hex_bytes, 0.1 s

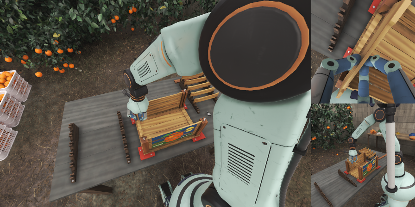R -85 524 323, -8 100 -3, 94 9 32, 2, tips 0 -13 147, 5 5 146, -6 5 145. Base. Head -18 52. Camera 721, 0 79 62, 100 0 0

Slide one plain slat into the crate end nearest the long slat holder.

80080F8A4800800800FFF800800800800800800800800800800800800800800
